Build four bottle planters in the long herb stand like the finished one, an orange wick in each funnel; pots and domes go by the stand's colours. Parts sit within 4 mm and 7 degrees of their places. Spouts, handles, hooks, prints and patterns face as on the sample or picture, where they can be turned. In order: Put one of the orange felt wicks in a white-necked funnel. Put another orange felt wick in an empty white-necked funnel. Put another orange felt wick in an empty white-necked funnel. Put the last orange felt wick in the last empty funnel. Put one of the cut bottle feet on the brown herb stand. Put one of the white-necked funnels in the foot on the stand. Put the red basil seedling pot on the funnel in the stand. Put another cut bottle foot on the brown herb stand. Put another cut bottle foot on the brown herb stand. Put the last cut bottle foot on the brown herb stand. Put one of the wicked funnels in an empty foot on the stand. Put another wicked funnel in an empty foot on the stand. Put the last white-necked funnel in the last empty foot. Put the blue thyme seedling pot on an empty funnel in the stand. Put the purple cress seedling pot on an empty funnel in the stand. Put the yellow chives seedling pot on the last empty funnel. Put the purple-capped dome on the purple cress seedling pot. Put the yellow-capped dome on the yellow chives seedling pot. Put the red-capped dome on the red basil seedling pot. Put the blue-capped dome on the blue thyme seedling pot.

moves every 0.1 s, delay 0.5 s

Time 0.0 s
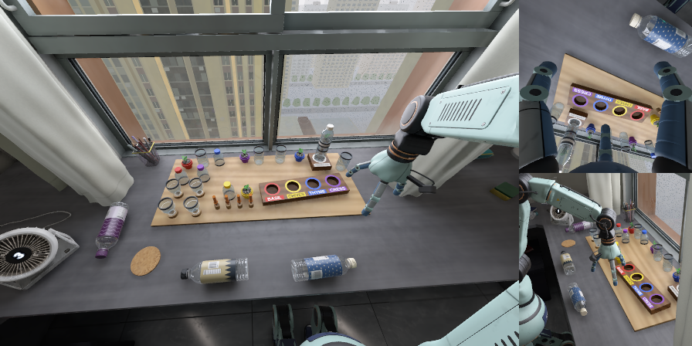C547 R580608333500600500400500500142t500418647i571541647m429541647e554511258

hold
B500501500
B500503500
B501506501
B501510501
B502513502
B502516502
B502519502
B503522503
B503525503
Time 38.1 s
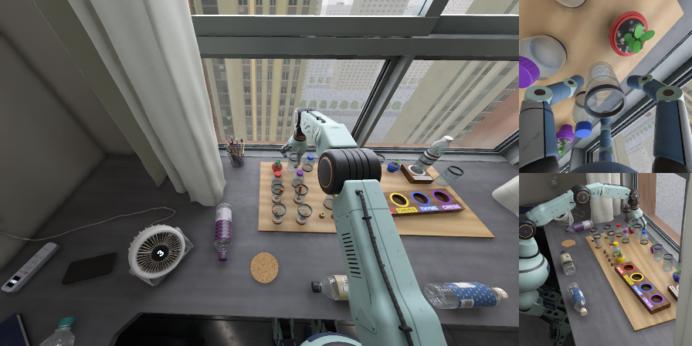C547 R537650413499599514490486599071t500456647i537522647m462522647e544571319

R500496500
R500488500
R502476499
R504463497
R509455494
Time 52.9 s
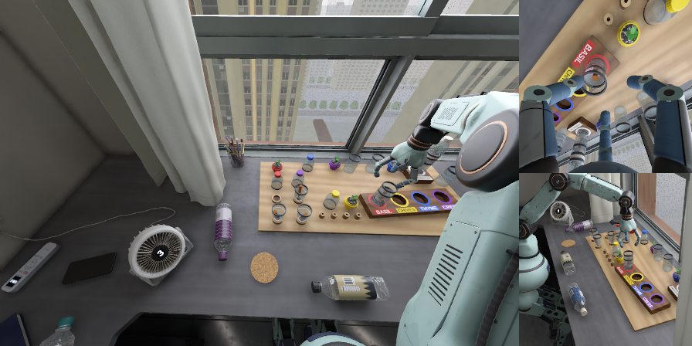C547 R619624363500600501468499595071t500456647i537522646m462522646e576533291

R450508524502497500500
R450508524502497500500
R450507524502497501500
R450508524502497501500
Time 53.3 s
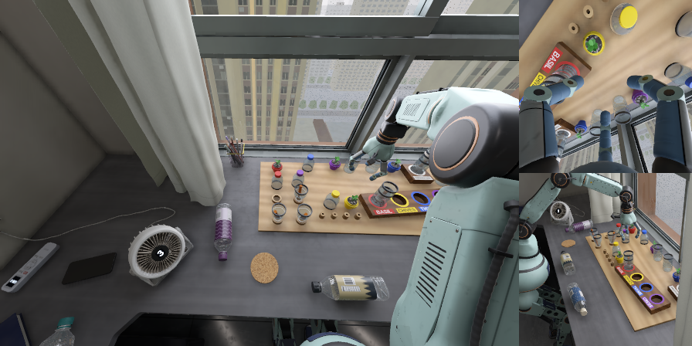C547 R596625373500600504464497593071t500456647i537522646m462522646e568533294

R451507524503497501500
R450508524503497501500
R450508524502498500500
R450508524502498500500
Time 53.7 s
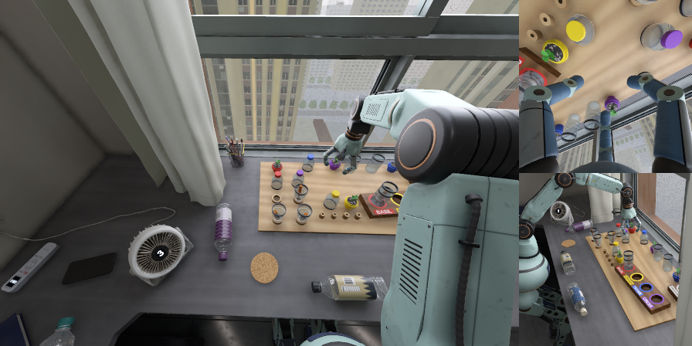C547 R574628384500600506460494591071t500456647i537522646m462522646e560537299

R450509524503497501500
R451511523503497501500
R455513522502497500500
R461515519502498500500
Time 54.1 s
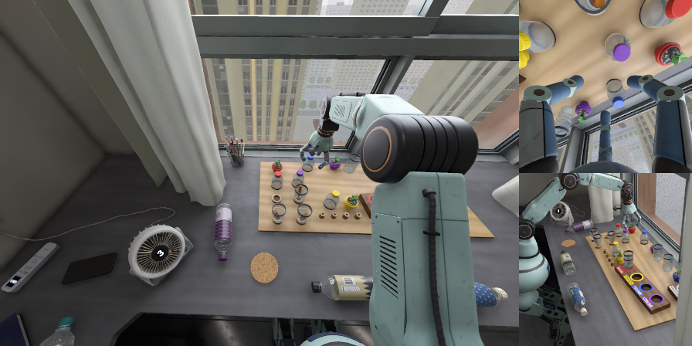C547 R552632394499600509456491589071t500456647i537522646m462522646e551543305

R473514514502499501500
R483512508501499501500
R493507504
R498503501
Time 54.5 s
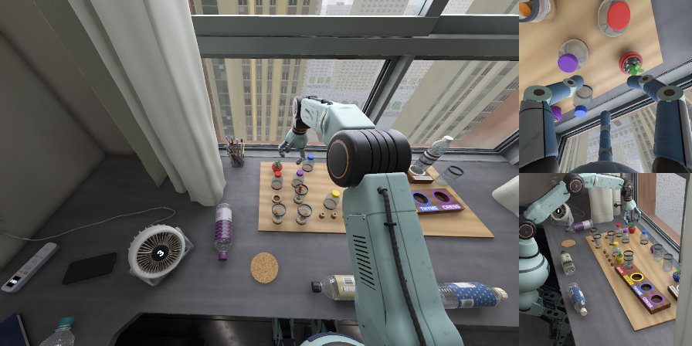C547 R530636404498599512453489587071t500456647i537522646m462522646e542555312

hold
hold
R501505500
R501512500
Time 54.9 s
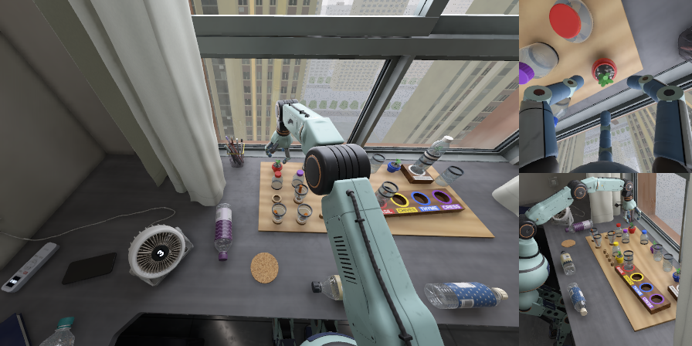C547 R517641410498599513451487586071t500456647i537522646m462522646e535567317

R500521500
R500527501
R500531500
R500530500
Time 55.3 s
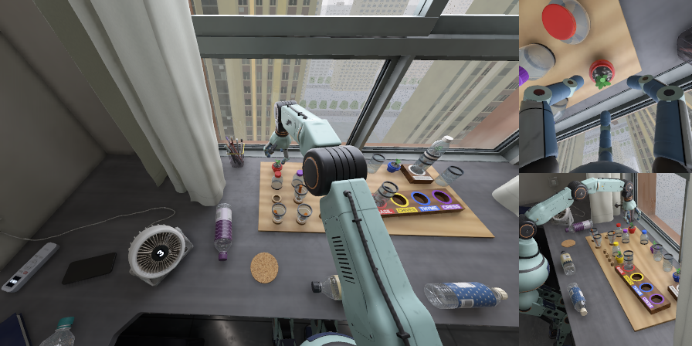C547 R516642410497599514451487586071t500456647i537522646m462522646e535568317

R500523500
R500516500
R500508500
hold
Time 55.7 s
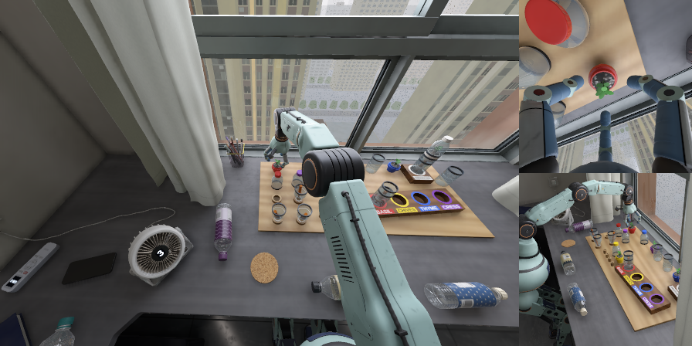C547 R517650410497599514451487586071t500456647i537522646m462522646e535571318

hold
hold
Rt500512500i490494500m510494500
hold
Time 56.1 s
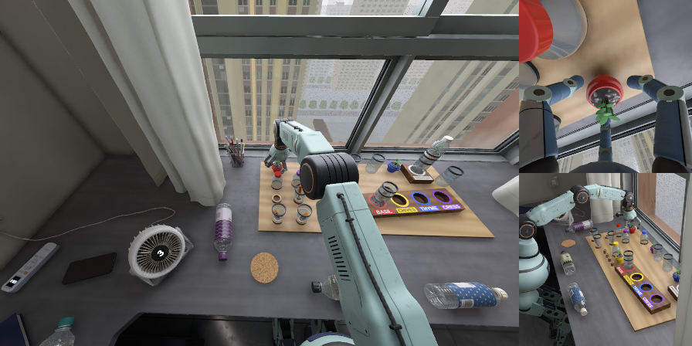C547 R517661410497599514451487586071t500456647i537522646m462522646e535575319

Rt500510500m510494500
Rt500502499m504498499
Rt500505498i493496498m507496498
hold
R500496500t500506499i492496498m507496498
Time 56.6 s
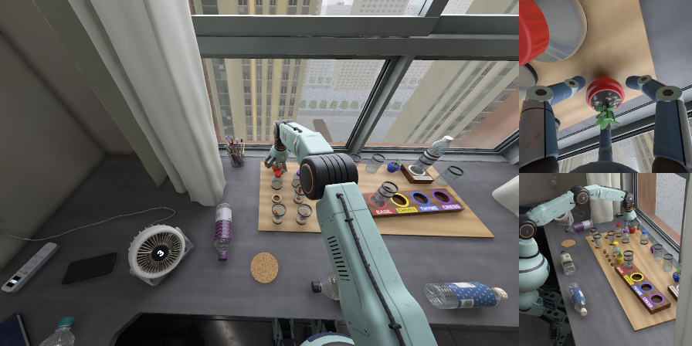C547 R517661410497599514451487586061t500462647i534520646m466520646e535575320

R500488500
R503476499
R507464496
R515457492
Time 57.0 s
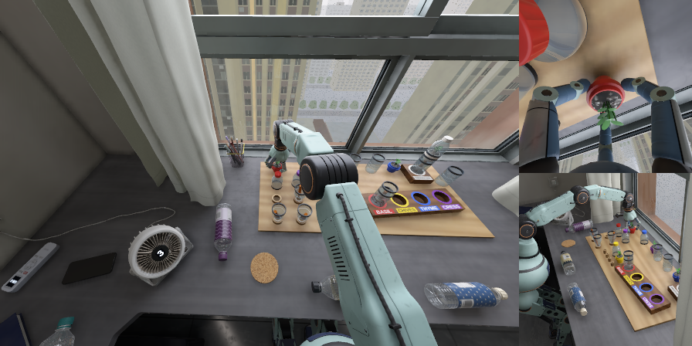C547 R517661410497599514451487586051t500467646i529517646m470517646e535575319

R525457487
R535463483
R542471480
R547479478
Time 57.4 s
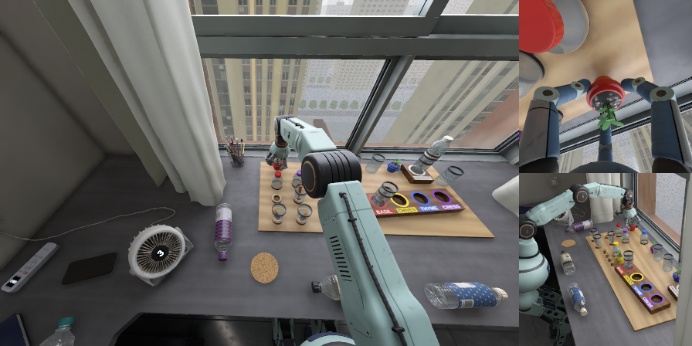C547 R517654410497599514451487586051t500467646i529517646m470517646e535572319

R549486476
R549489476
R550490476
R550490476
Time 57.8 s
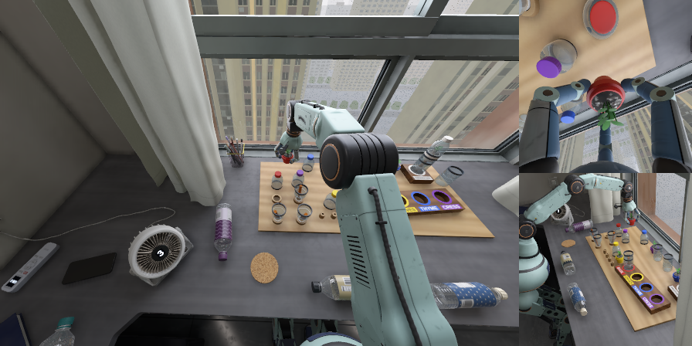C547 R529637404497599514451486586051t500468646i529517646m470517646e540556313

R549490477
R548490477
R550491476
R550491476
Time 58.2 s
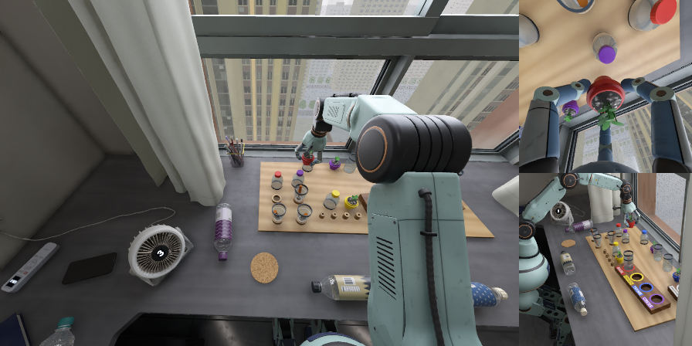C547 R551631394497599514451486586051t500468646i529517646m470517646e550542304

R549490476
R549491476
R550490476
R550492476
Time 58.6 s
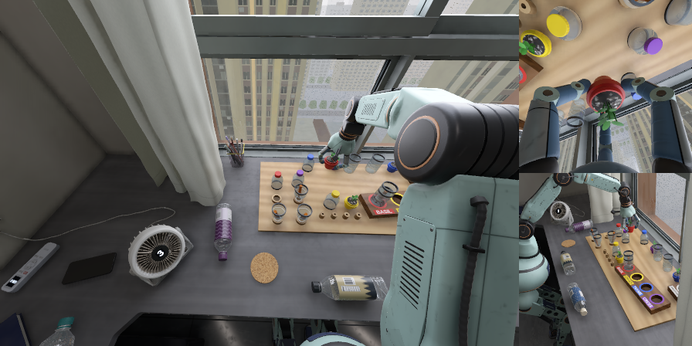C547 R573627384497599514451486586051t500468646i529517646m470517646e558534296

R549493476
R547495477
R545499479
R536504483
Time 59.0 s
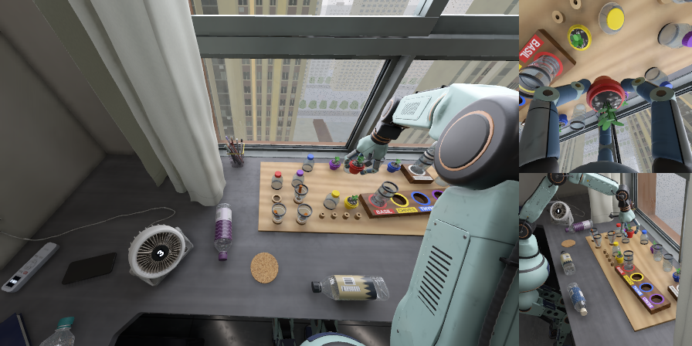C547 R594623374497599514451486586051t500468646i529517646m470517646e566530290

R524508489
R512507494
hold
R500501500
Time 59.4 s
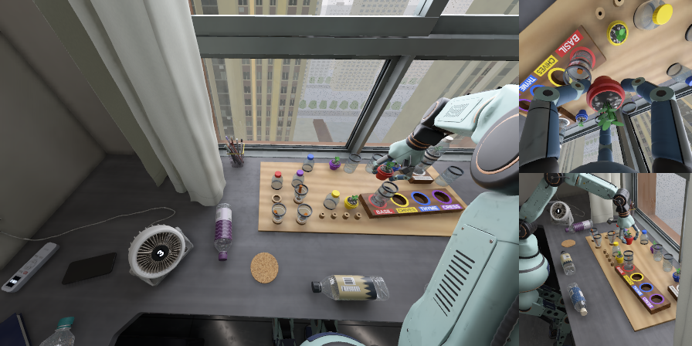C547 R615620364497599514451486586051t500468646i529517646m470517646e574529286

hold
hold
R500506500
R499513499
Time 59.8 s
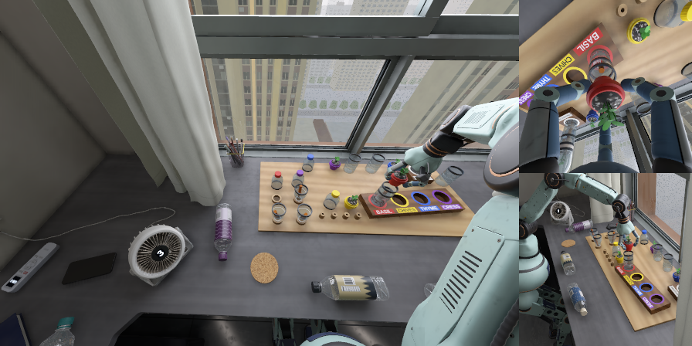C547 R625623360497599514451486586050t500468646i529517646m470517646e579530285

R499520499
R500522500
R500520500
R500515500
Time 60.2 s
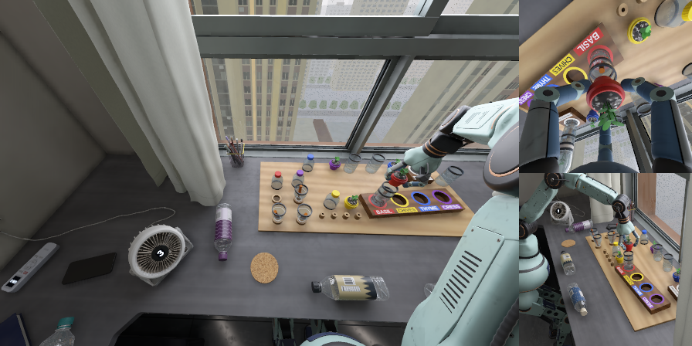C547 R625623360497599514451487586050t500468646i529517646m470517646e579530286

R500508500
hold
Rt500504499m508497498
hold
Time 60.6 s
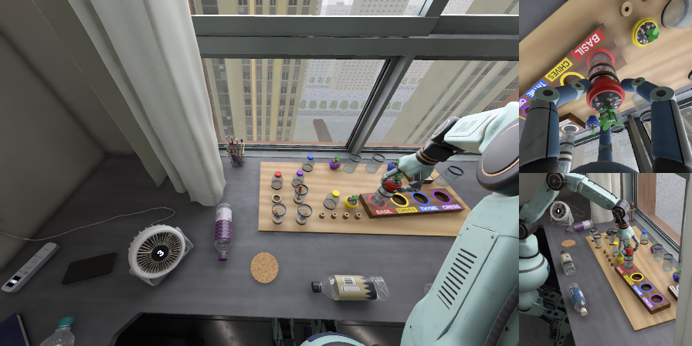C547 R624632360497599514451487586050t500468646i529517646m470517646e580532287

R500500501
R500494501
R500487500
R500483500
R500483500
R500489500
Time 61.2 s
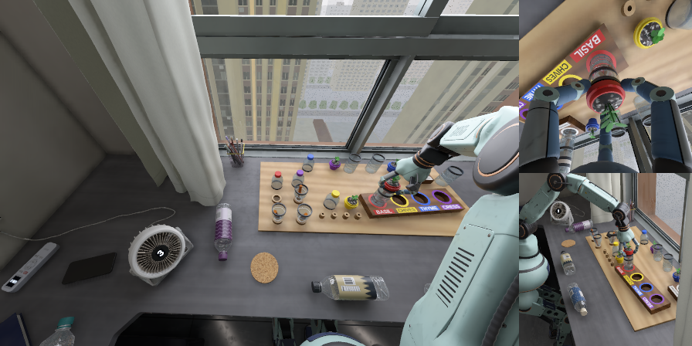C547 R625634360498599514451487586050t500468646i529516646m471517646e580533288

Ri492497498
hold
hold
R500501498501499501500
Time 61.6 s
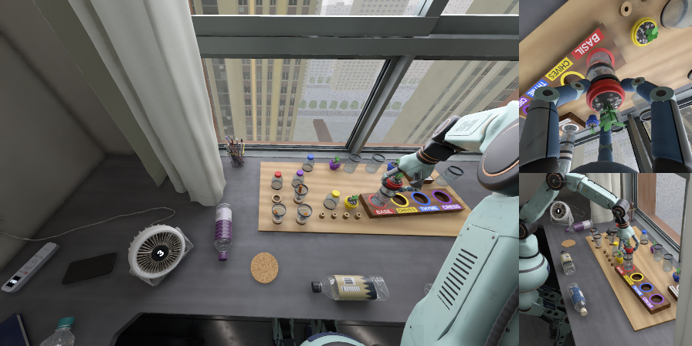C547 R624629360497599514451487586050t500468646i529516646m471517646e580532287

R501502496502499502500
R501505496503500503500
R501508496504500503500
R501509498503500503500
R500508499502500502500
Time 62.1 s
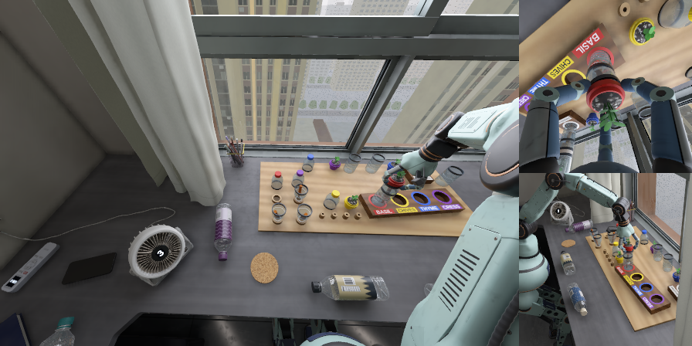C547 R624627360497599514451486586050t500468646i529517646m471517646e579531286

R500505500
hold
hold
R500500500t500503499i494498498m505497499
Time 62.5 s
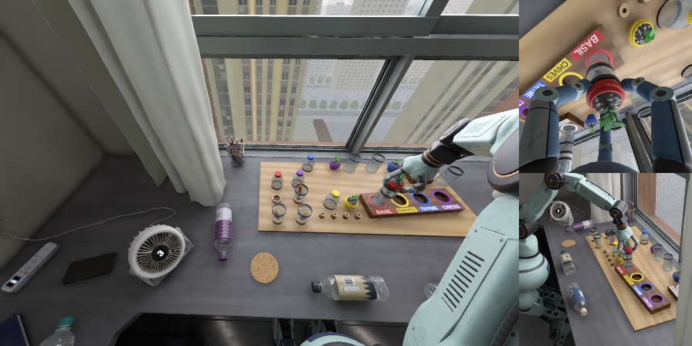C547 R625629359494598518451481585050t500468646i529517646m471517646e580531285

Rt500501500i498499500m502499500
R500501500t500499500i501501500m499501500
R500503500500501500500t500497500i503502500m498502500
R500504500t500495500i504503500m496503500
R500503500t500490500i508505500m492505500
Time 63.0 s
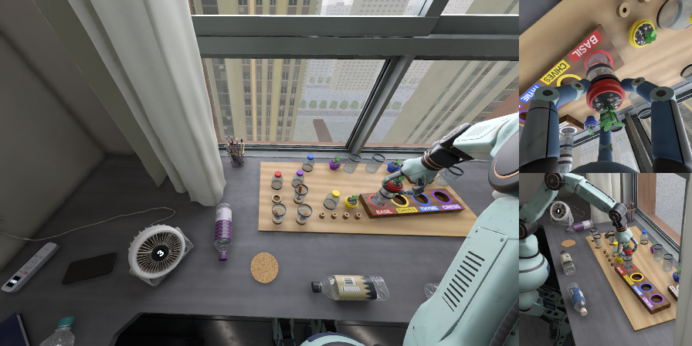C547 R625632358492598520451479585050t500468646i529517646m471517646e581531285

R500502500i507504500m494503500
Rm496502500
Ri502501500
hold
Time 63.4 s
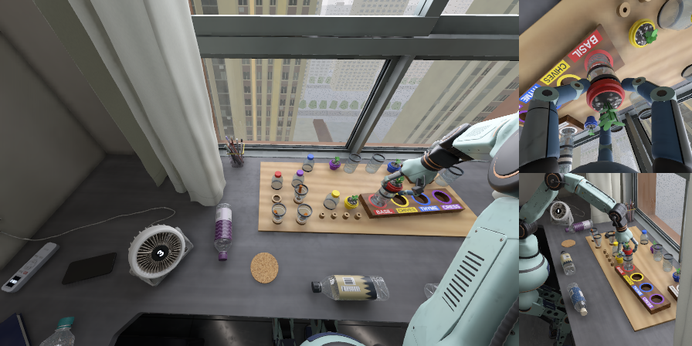C547 R625632358492598520452479585054t500466646i530518647m469518647e581531286

hold
R500501500
R499502500
hold
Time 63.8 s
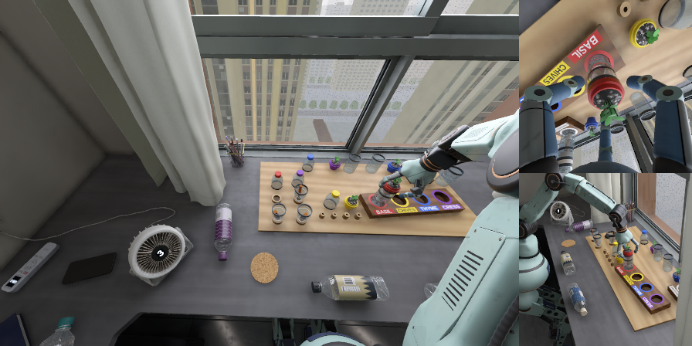C547 R625633358492598520452479585071t500457646i538522646m463522647e581532286

R500499500
R501492500
R500484500
R499471500
R498460501
R493455505
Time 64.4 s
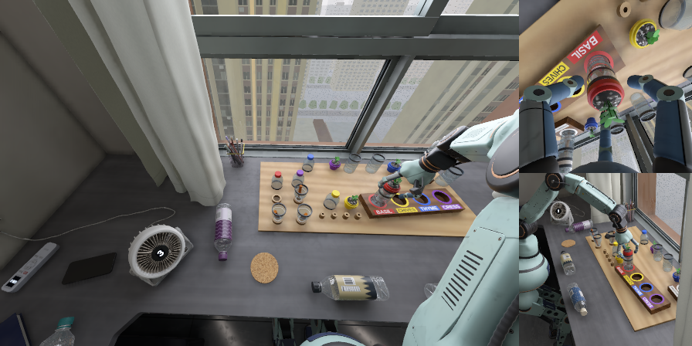C547 R625634358492598520452479585071t500456646i538522647m463522647e581532286

R485456511
R474468519499500499500
R465483526498500499500
R459498530498500499500
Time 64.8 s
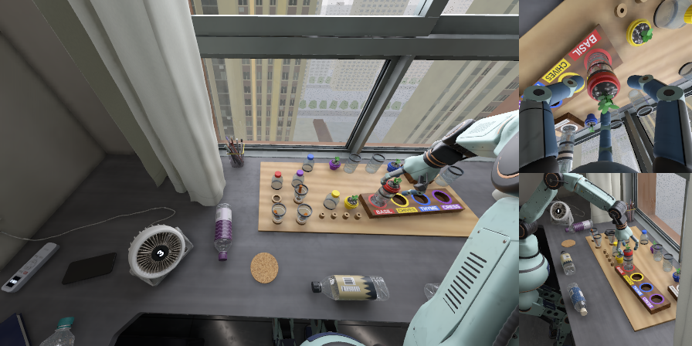C547 R625627358492598520452479585071t500456646i538522647m463522647e580529284

R457507532499500499500
R457510532499500499500
R457511532
R457512532499500499500
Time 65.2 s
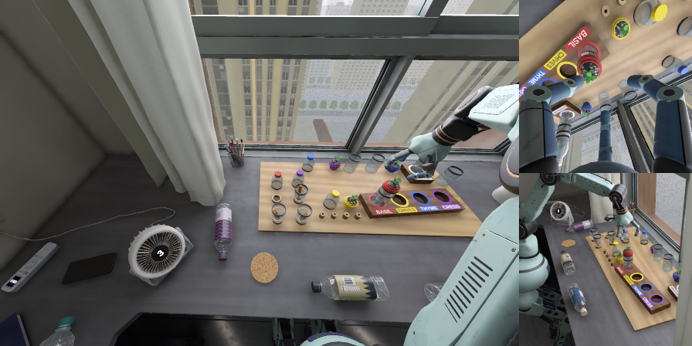C547 R618609363493598520452479585071t500456646i538522647m463522647e575526282

R457512532
R458511531500500499500
R457512531499500499500
R457513532499500499500
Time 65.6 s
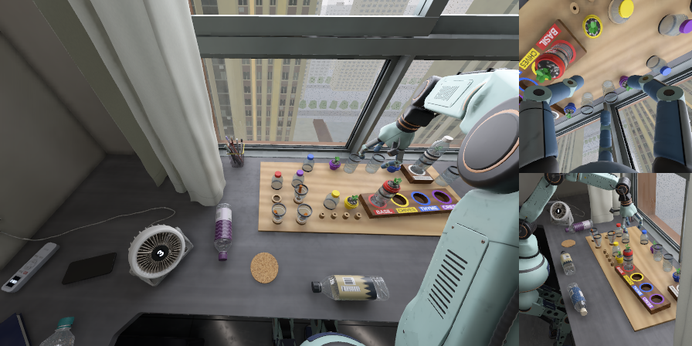C547 R600610376495598517451483586071t500456646i538522647m463522647e569529288

R457514532499500499500
R458516531
R460519529500500499500
R464523527500500499500
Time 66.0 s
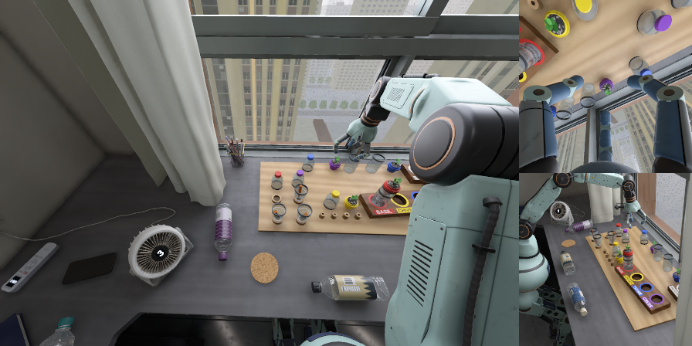C547 R581615389497599515451485586071t500456646i538522647m463522647e563536297

R470525522500500499500
R480522515
R489517508500500500500
R496509504
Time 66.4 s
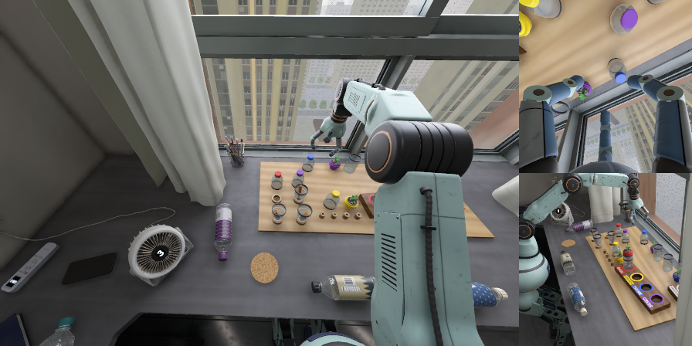C547 R562621403498599513451488586071t500456646i538522647m463522647e556548308

hold
hold
hold
hold
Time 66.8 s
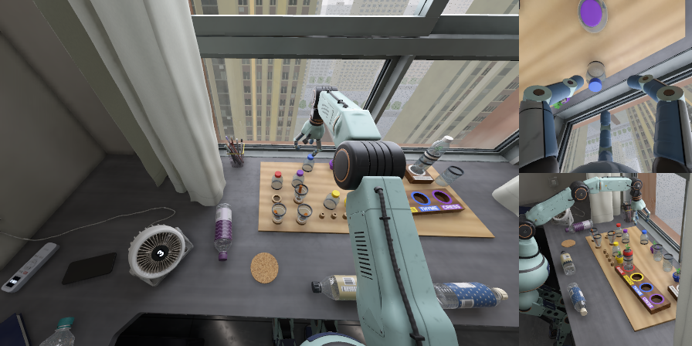C547 R549631412500599512451489586071t500456646i538522647m463522647e550564317

hold
B500498500
B500495500
B500491500
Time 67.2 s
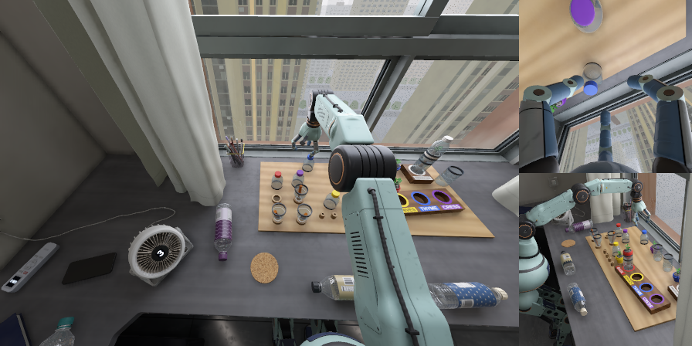C547 R548633413500599512451489587071t500456646i538522647m463522647e549567318

B500488500
B500485500
B500481500
B501478500
B501475500
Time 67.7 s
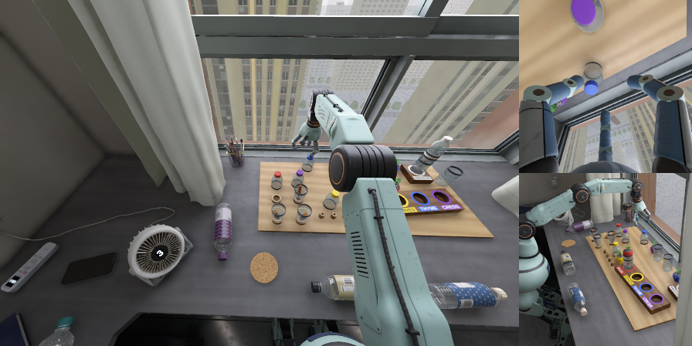C547 R548633413500599512451489587071t500456646i538522647m463522647e550567318

B500473500
B500471500
B500469500
B501466500
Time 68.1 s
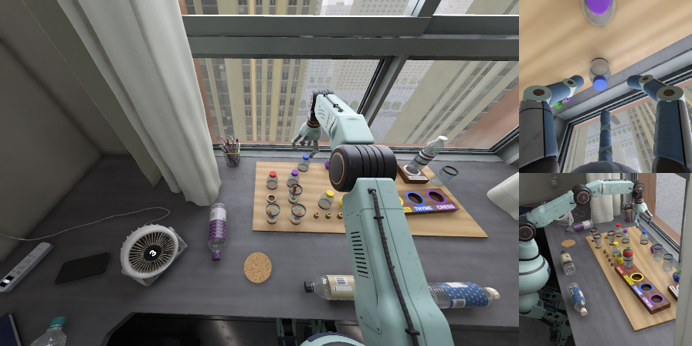C547 R548633413500599512451489587071t500456646i538522647m463522647e550567318

B501465500
B501463500
B500462500
B500461500
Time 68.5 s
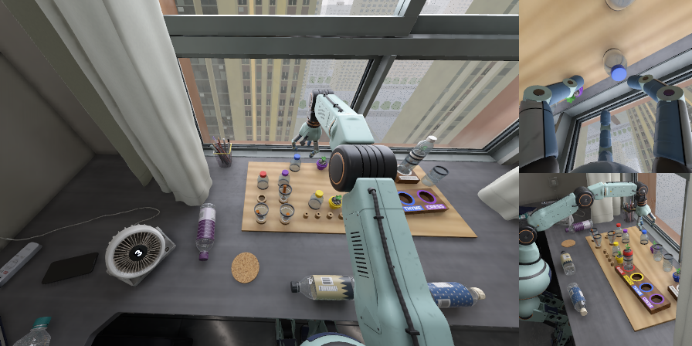C547 R548633413500599512451489587071t500456646i538522647m463522647e549567318

B500461500
B501461501
B501461501
B501462500
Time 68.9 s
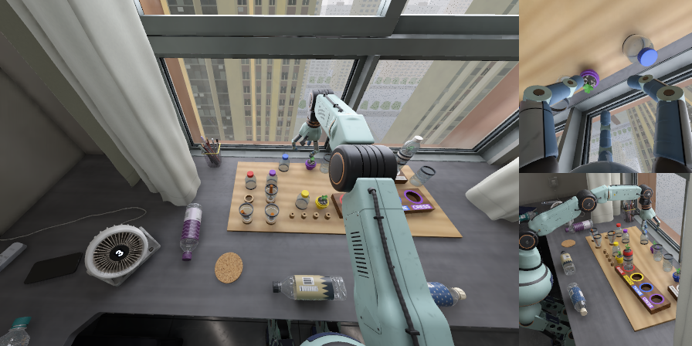C547 R548633413500599512451489587071t500456646i538522647m463522647e549567318

B500462500
B500463500
B500464500
B501466500
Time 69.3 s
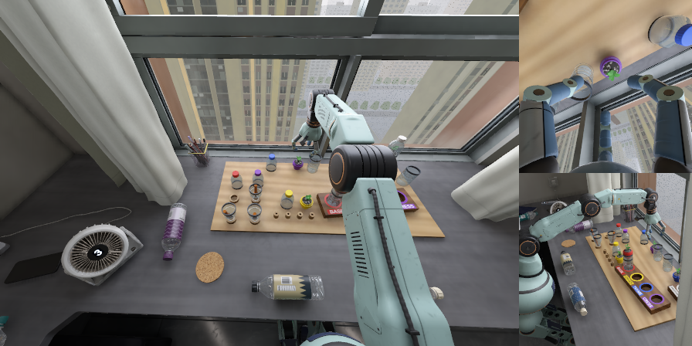C547 R548633413500599512451489587071t500456646i538522647m463522647e550567318

B501468500
B500471500
B500474500
B500477500
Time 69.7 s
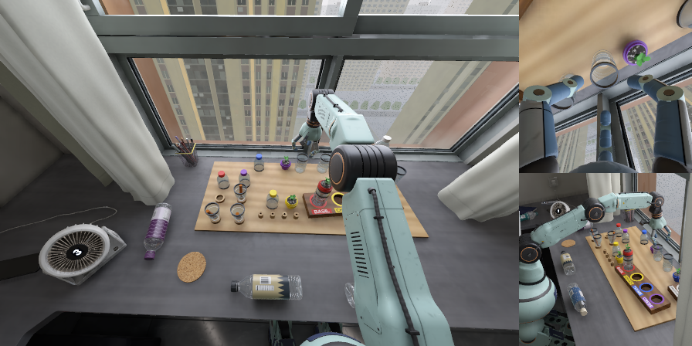C547 R548633413500599512451489587071t500456646i538522647m463522647e551567318

B500479500
B500482500
B501485500
B501488500
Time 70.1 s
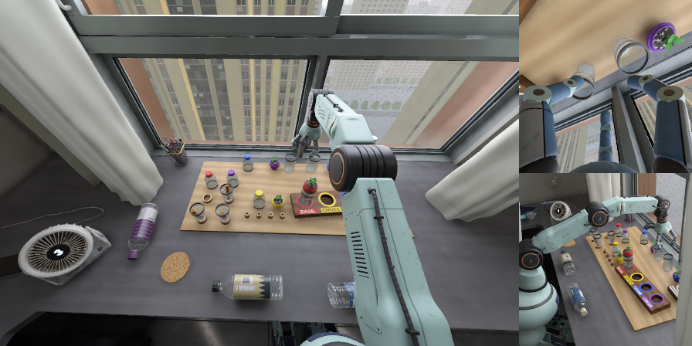C547 R548634413500599512451489587071t500456646i538522647m463522647e549567318

B500492500
B500496500
hold
hold
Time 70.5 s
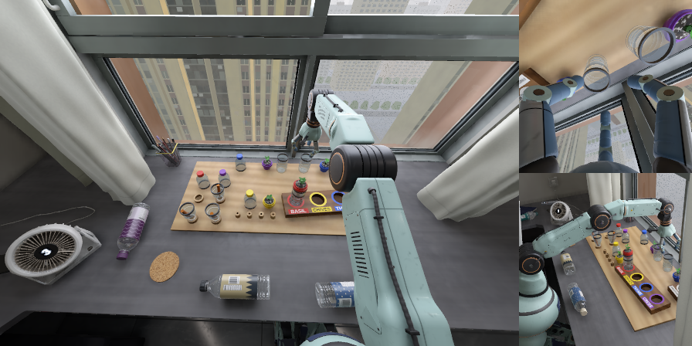C547 R548633413500599512451489587071t500456646i538522647m463522647e549567318

hold
hold
R499507499
R498516498
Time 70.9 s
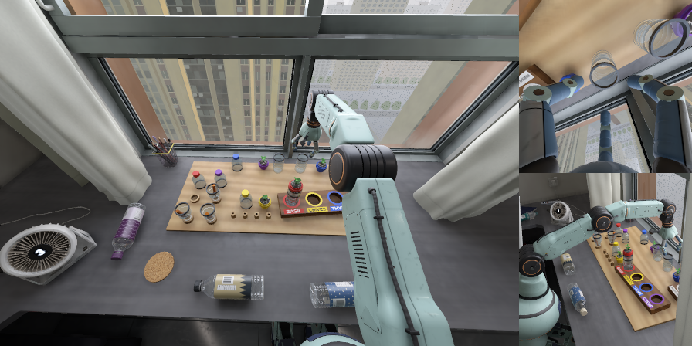C547 R548633413500599512451489587071t500456646i538522647m463522647e549567318

R499527498
R500534499
R500531500
R500521500
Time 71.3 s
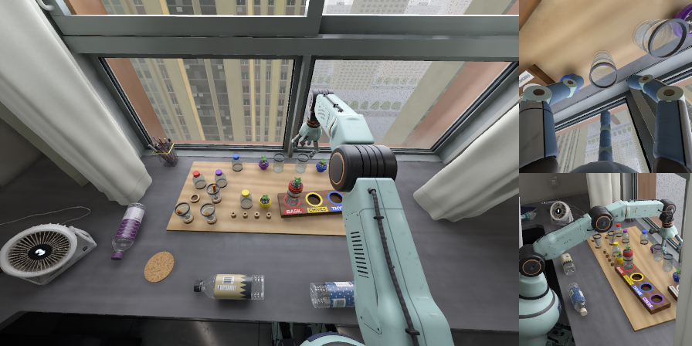C547 R548633413500599512451489587071t500456646i538522647m463522647e549567318

R500510500
hold
R500500500
R500500500
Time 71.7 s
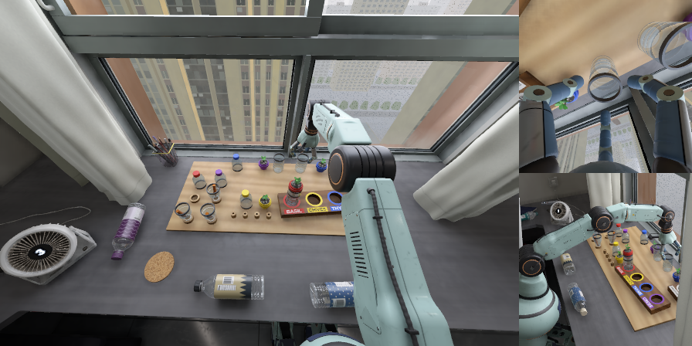C547 R548644412500599512451489587071t500456646i538522647m463522647e549568319

Rt500506500i495497500m505497500
Rt500512500i490494500m510494500
Rt500512500i490494500m510494500
Rt500502499i496498499m504498499
Rt500503499i494497498m506497498
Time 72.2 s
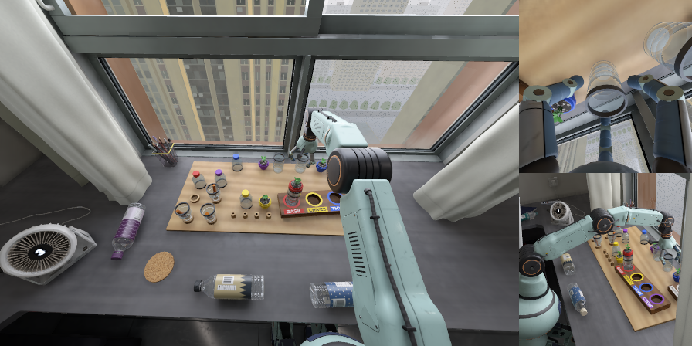C547 R548650412500599512451489587071t500456646i538522647m463522647e549570319

Ri495497498m505497498
R500499500t500505500i494496499m506497499
R500494500m506497499
R501487498t500504499
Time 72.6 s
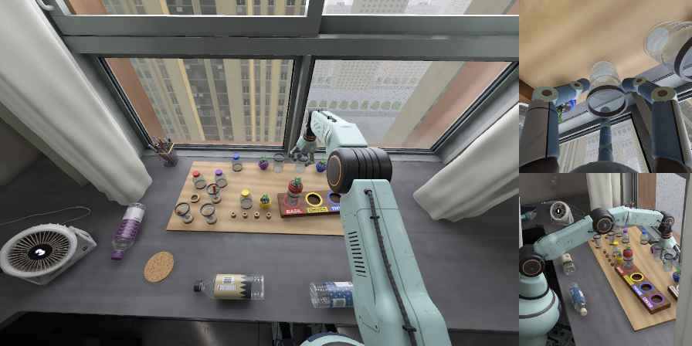C547 R548650412500599512451489587054t500466647i531518647m470517647e549570319

R506480491
R512475481
R518477471
R523482463
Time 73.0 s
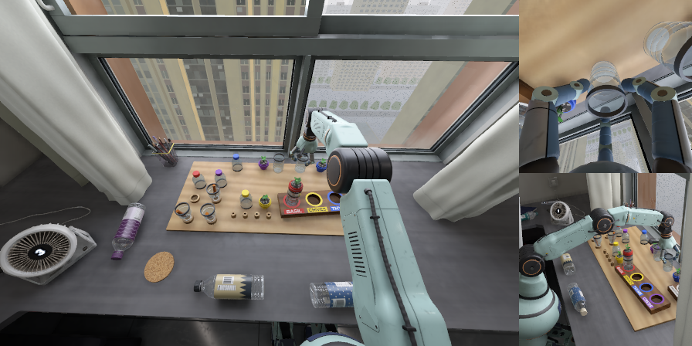C547 R548649412500599512451489587052t500466646i530517646m471517646e549570319

R526487459
R526491458
R527494457
R526496458
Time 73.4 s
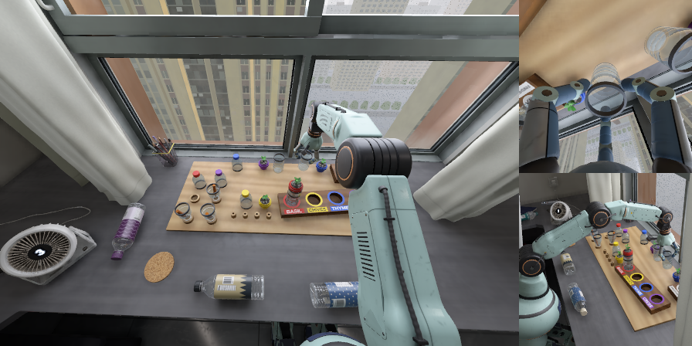C547 R551641407500599513451489586051t500466646i529517646m472516646e550561315

R526498458
R526500458
R524503462
R520506468
